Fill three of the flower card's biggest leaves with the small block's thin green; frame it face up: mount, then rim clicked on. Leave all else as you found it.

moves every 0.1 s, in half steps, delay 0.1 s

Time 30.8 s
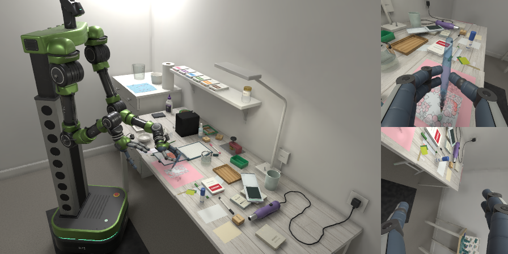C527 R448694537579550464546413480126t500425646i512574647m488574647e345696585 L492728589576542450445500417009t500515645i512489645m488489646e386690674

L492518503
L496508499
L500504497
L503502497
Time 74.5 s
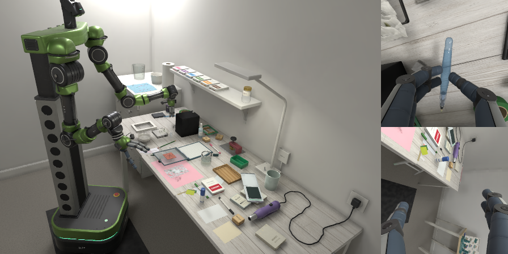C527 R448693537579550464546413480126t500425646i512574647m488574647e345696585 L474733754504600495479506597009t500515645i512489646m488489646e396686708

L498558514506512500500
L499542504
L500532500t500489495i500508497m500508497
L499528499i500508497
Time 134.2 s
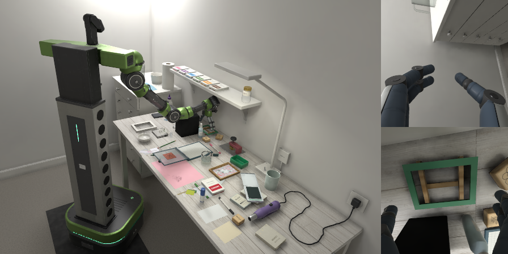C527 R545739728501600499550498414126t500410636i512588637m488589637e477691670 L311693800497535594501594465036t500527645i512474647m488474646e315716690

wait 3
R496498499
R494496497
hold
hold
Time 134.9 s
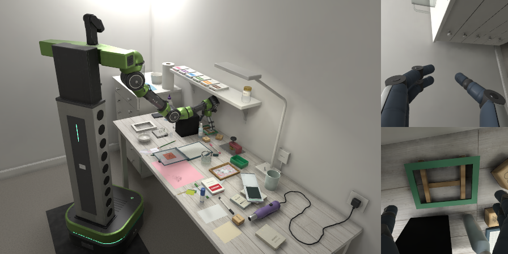C527 R545739728501600499550499413126t500410636i512588637m488589637e477691670 L311693800497535594501594465036t500527645i512474647m488474646e315716690

R497500497
hold
R499500499500498500500
R499510499
R498526496501496501500
R498540496
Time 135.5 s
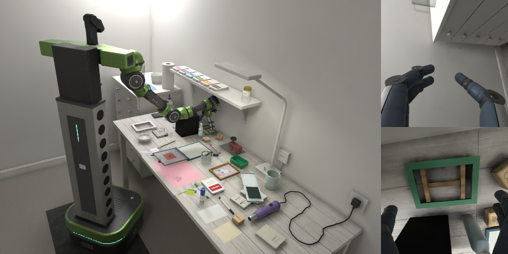C527 R545739728501600499551499414126t500410636i512588637m488589637e477691670 L311693800497535594501594465036t500527645i512474647m488474646e315716690

R498544496
R497540497
R497534497
R496522499
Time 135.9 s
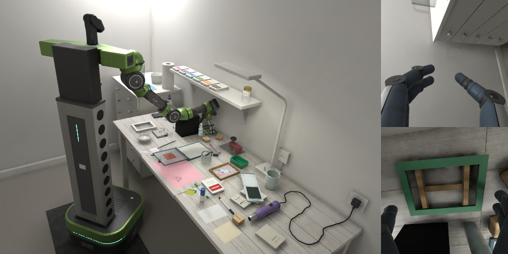C527 R545745728500600499552499414126t500410636i512588637m488589637e477691670 L311693800497535594501594465036t500527645i512474647m488474646e315716690

hold
R496502499
hold
hold
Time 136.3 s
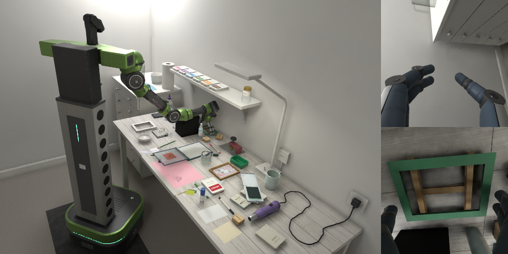C527 R545749728500600499552499414126t500410636i512588637m488589637e477691670 L311693800497535594501594465036t500527645i512474647m488474646e315716690

Rt500506504i500496503m500494504
Rt500512508i500490508m500488508
Ri500489508
Rt500501500i500499501m500499500
Rt500504501i500497500m500497501
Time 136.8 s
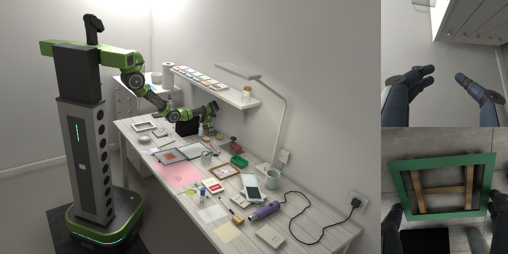C527 R545749728500600499552499414126t500419642i512582642m488581643e477691670 L311693800497535594501594465036t500527645i512474647m488474646e315716690

Rt500509503i500495501m500494502
Rt500512505i500492503m500491504
Ri500492504
hold
R497500497t500509504
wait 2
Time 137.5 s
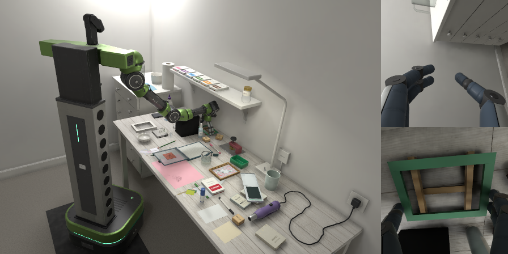C527 R545749728500600499552500414126t500420642i512581643m488580643e477691670 L311693800497535594501594465036t500527645i512474647m488474646e315716690

R497494497
R497478497
R498460496
R504446490500502500500
R516446476500506500500
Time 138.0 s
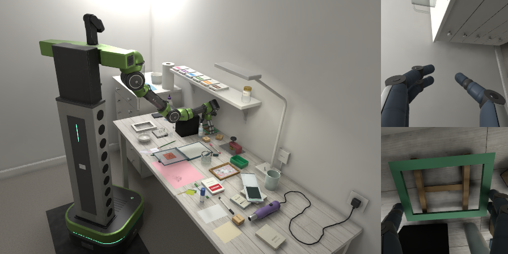C527 R545745727500600499552499414126t500420642i512581643m488580643e477691670 L311694800497535594501594465036t500527645i512474647m488474646e315716690

R537462453499514499500
R553480432499522499500
R558492415499534499500
R552496409500544500500
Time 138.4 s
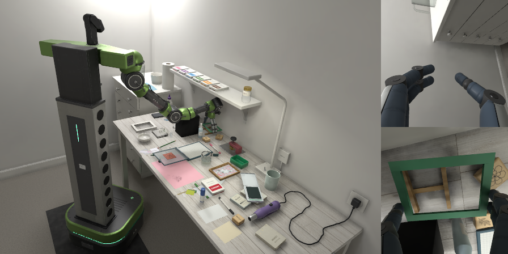C527 R551739721500600499546499411126t500420642i512581643m488580643e480690667 L311694800497535594501594465036t500527645i512474647m488474646e315716690

R536498412501552499500
R524498417501556499500
R511500421500558500500
R504500423499560499500
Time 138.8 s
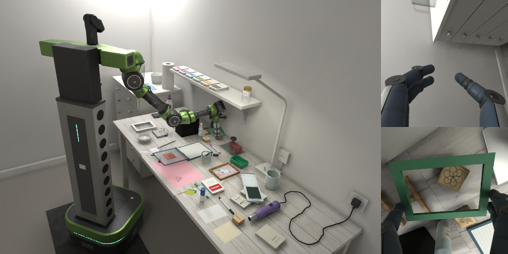C527 R559739704500600499513499401126t500420642i512581643m488580643e480693659 L311693800497535594501594465036t500527645i512474647m488474646e315716690

R495500425499560499500
R483500426500560500500
R475500426500560500500
R469496427500560500500
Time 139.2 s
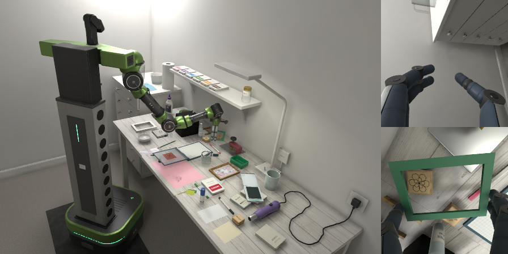C527 R559739692500600499481499402126t500420642i512581643m488580643e473700652 L311693800497535594501594465036t500527645i512474647m488474646e315716690

R468480428500558500500
R471456434500554500500
R480422444499542499500
R490404448499530499500
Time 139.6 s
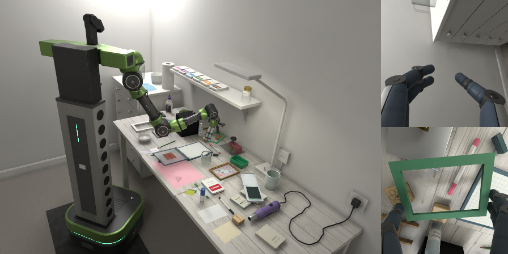C527 R554735680499600500448499415126t500420642i512581643m488580643e464706647 L311693800497535594501594465036t500527645i512474647m488474646e315716690

R503410430500520500500
R510434405500516500500
R516464383500514500500
R517486373500512500500
